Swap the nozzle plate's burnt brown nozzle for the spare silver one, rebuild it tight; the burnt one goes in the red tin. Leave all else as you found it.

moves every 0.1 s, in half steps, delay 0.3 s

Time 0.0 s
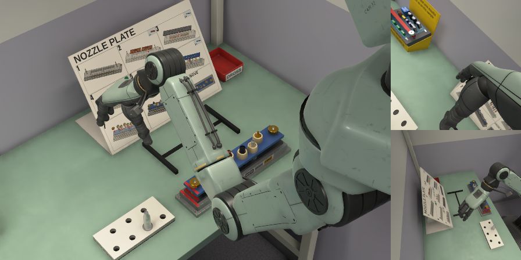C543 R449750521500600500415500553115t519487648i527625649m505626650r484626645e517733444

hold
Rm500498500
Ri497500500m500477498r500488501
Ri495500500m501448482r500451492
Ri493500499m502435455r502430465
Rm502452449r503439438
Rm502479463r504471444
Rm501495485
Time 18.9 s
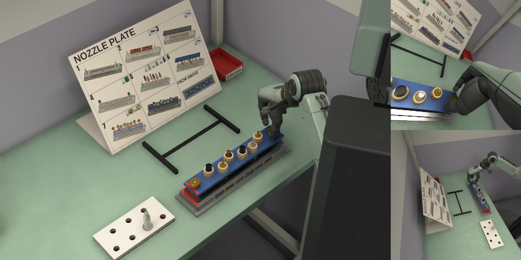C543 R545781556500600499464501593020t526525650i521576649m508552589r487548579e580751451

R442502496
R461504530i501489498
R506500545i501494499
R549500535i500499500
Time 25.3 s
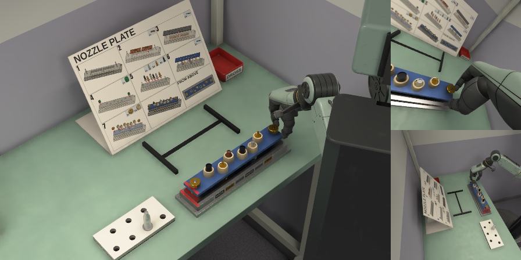C543 R549780551500600500464500593014t519535648i520583651m508552589r487548579e581752445

R549500535i500499500
R559498503
R541498471t491511499
R493500457
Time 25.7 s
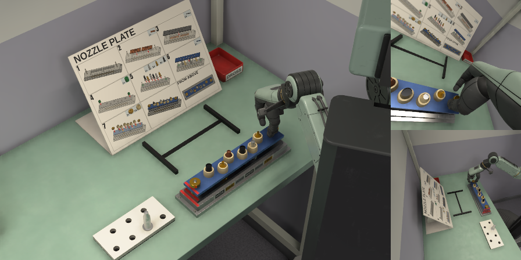C543 R542781555500600499464501593016t524530649i521578650m508552589r487548579e580751451

R451500465t499501500
R442502496t501499500
R461502530i502489499
R506500545
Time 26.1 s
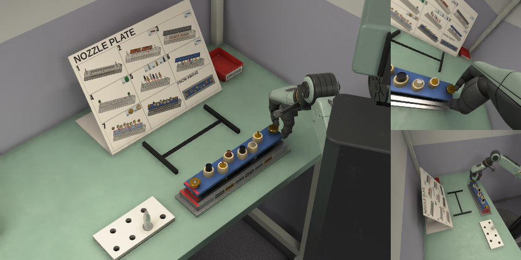C543 R549780552500600500464500593013t519535649i520583651m508552589r487548579e581752445

R549500535i500499500
R559498503i499501500
R543498470t491511498
R519500466
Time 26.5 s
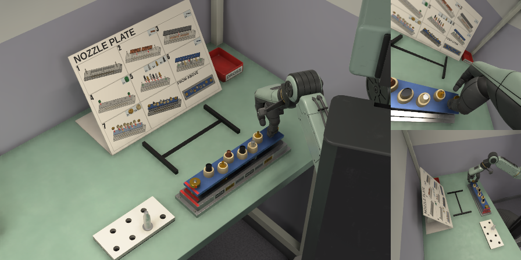C543 R542781555500600499464501593016t524530650i521577650m508552589r487548579e580751451

R504500482t499501500
Rt501499500
hold
R498502499i501497499
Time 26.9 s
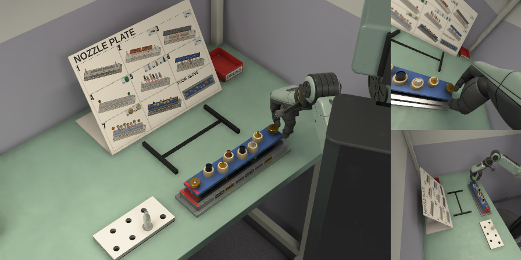C543 R551780552499600500464500593012t519535649i520579650m508552589r487548579e581752446

R476500489i500497499
R446500478i501496499
R440500499
R458502531i502487498
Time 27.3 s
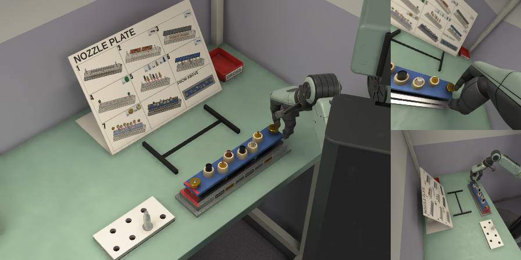C543 R551780552500600500464500593013t519534649i520580651m508552589r487548579e581752445

R506500545
R549500535i499500500
R559498503i499502500
R542498469t491511499i499503501
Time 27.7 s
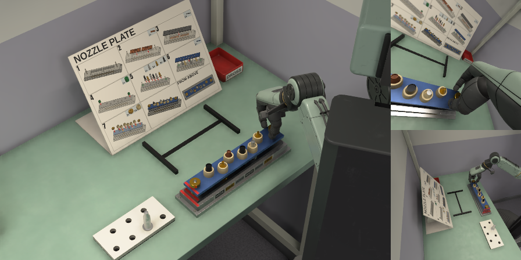C543 R541780553500600500464500593012t519534649i521577650m508552589r487548579e580752449

R494500455
R451500465t500502500
R441502497t501499500i501495499
R463502532i502488498
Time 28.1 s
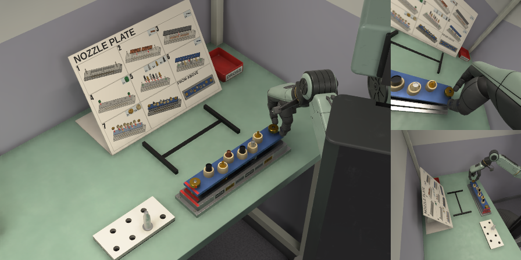C543 R550780553499600500464500593013t520533649i521577650m508552589r487548579e581752447

R498500532i501495499
R531500506i500499500
R532498492i500501500
R514500495t497504499
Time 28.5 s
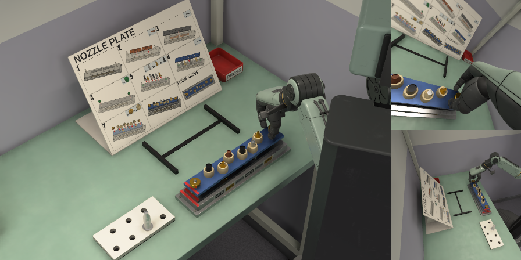C543 R541780553500600500464500593012t519534649i521579650m508552589r487548579e580752449

hold
hold
R500500500t500505499i500497499
Rt501509498i501493498m500500497r500500497
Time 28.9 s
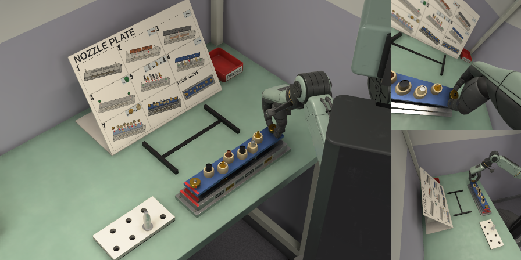C543 R546780553500600500464500593013t520533649i521578650m508552589r487548579e581752448

Rt501508499i501494499m500500496r500500496
R500500500500498500500t500506499
R499498502500484500500i500494499m500500496r500500497
R500498503500466500500t500506498m500500496r500500497
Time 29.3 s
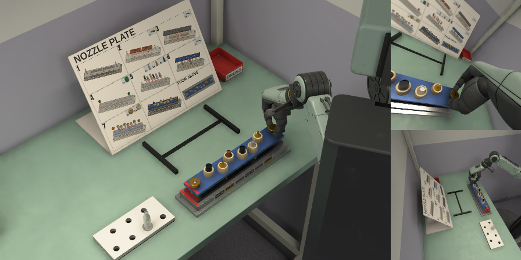C543 R546780553500600500464500593011t519535649i521577650m508552589r487549579e581752448

R502498501500456500500t500507498m500500496r500500497
R500496500500456500500t501509497i501493498m500500496r500500497
R500488500500470500500t500510498i501492498m500500496r500501497
R502480501t501511497i502491497r500501497
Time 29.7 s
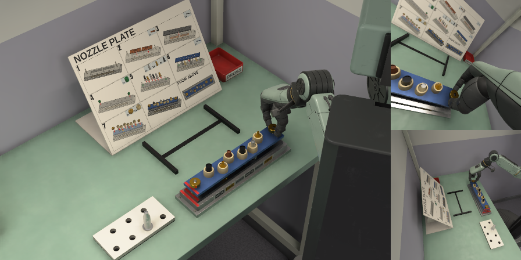C543 R546780553500600500452500588011t519534649i521577650m508552583r487549574e580751450

R500472500i502490497m500501497r500501497
R500468500r500501498
R500468500m500501498
R500476500m500501499r499502499
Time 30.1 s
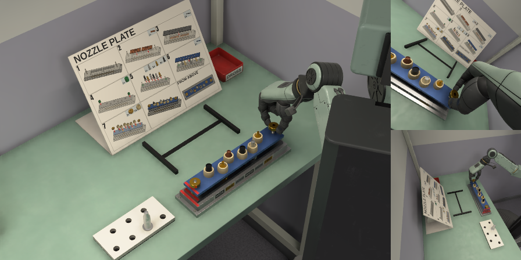C543 R546778553500600500434500575010t520535648i521577650m508552579r487549570e580751454

R500486500
hold
R500498500
hold
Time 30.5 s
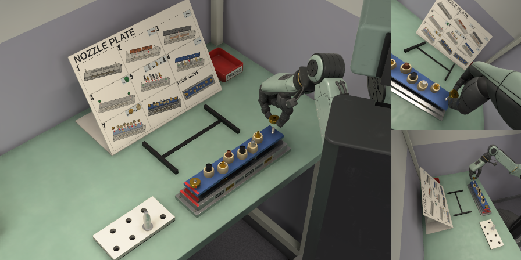C543 R546771553500600500434500575011t520536648i521577650m508554576r487551568e580751457

hold
R490500503
R477500507
R453500514
R432498523
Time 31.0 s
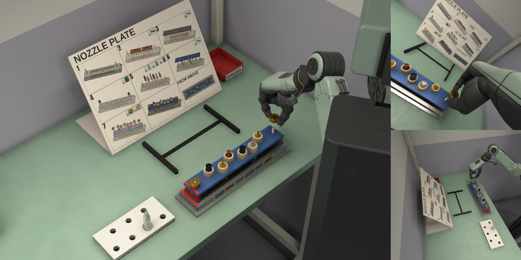C543 R546771553500600500434500575011t520536648i521577650m508554576r486552568e580751457

R416500526
R412498528
R423500524
R438504518
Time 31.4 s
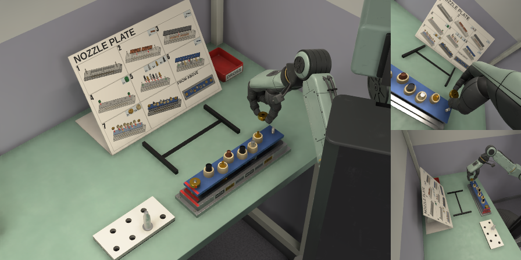C543 R536771556500600500434501575011t520536648i521577650m508554576r486552568e577750461

R455512513
R467522510
R481538505
R492552504
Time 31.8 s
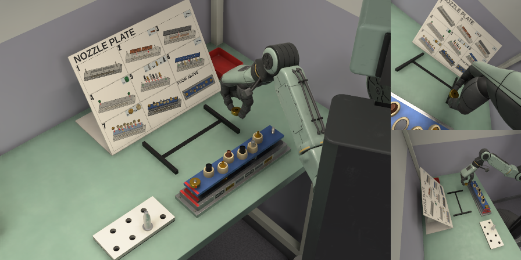C543 R521771561501600499434501575011t520536648i521577650m508554576r486552568e572748469

R497566500
R500576500
R501570498
R501554498
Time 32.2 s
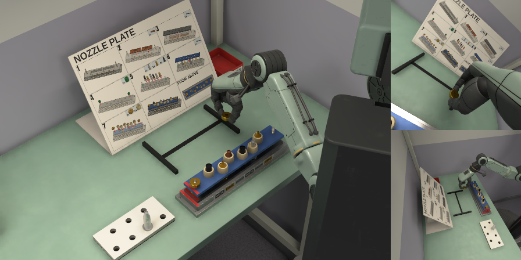C543 R514778563501600499434501575011t520536648i521577650m508554576r486552568e570748469

R501538498
R501526498t500508498i501491498
R500512500t500504499i500496499
Rt500499500i500501500
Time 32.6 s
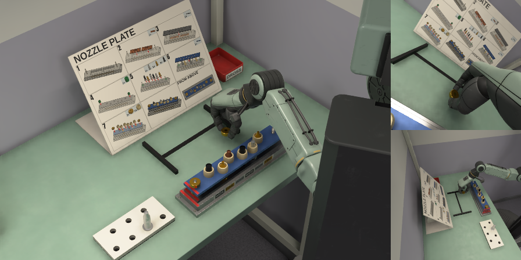C543 R514794563500600499434501575011t520536648i521577650m508554576r486552568e572749466

R500500500
Rt500499500i500501500
Ri500501500
Rt500498500i500503500
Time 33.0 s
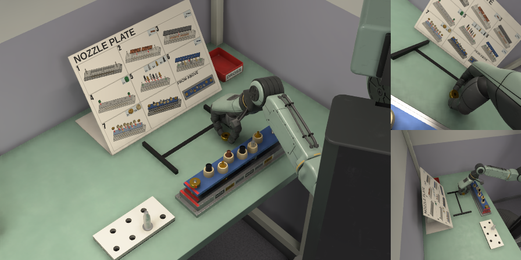C543 R514797563500600500434500575012t519535648i521578650m508554576r486552568e572749465

Rt500493500i499507500m500499503r500499502
Ri498509500m500499507r500498506
Ri499506500r500499506
Ri499504500m500500507r500499507
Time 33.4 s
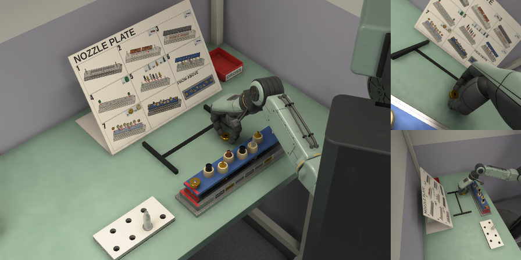C543 R514797563500600500434500575014t519533648i521579650m508554576r486552568e572749465

Ri500501500m499500507r501499506
Ri500499500r501498505
hold
Rm500500502
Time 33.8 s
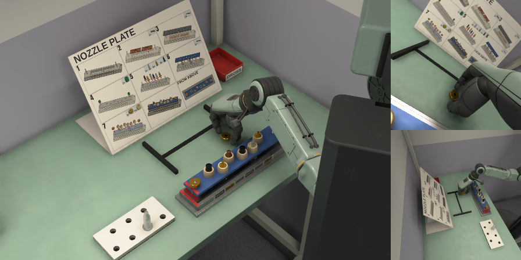C543 R514797563500600500434500575024t519527648i520587650m508553583r486550574e572749465

Rr500500501
R500492500
R500482500
R500476500
R500472500500502500500
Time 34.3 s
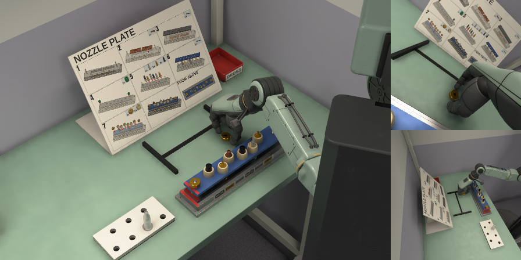C543 R514797563500600500434500575024t519526648i520587650m508552589r487548579e572749465

R500454500500510500500i500501500
R500438500500520500500t501506499i501494499m500500499r500500499
R500430497500524500500t500500501i500501500m500500501r499500500
R499428494500524500500t500501500i500498500m500500501
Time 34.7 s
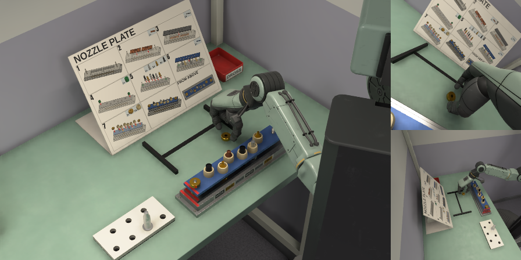C543 R514792563500600500435500576024t519526648i520587650m508552589r487548580e572749466

R495438486498522499500t501509499i501492499m500500499r500500499
R490454474498520499500t500501500i499501500m500501500r501500500
R483474456498520499500t500499500i499500500
R476488440498520499500t499495501i499503501m500500501r500500501
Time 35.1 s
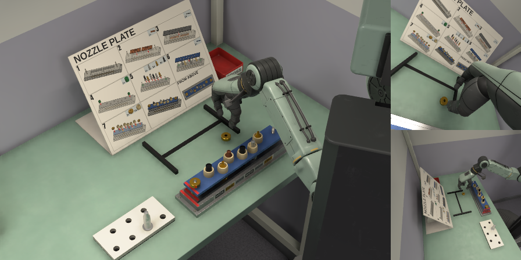C543 R514780563499600501446499584021t520528649i520585649m508552589r486548579e570748466

R469496423500526500500
R465498409500532500500
R462500402498534499500
R461500401498534499500
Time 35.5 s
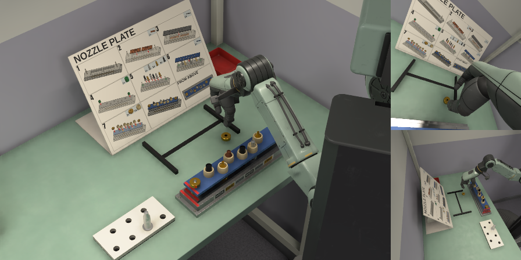C543 R511771555500600500461500592020t520530648i520584649m508553590r487548579e569749462

R461502401498534499500
R459502402498534499500
R463502410497530500500
R469504423497526500500
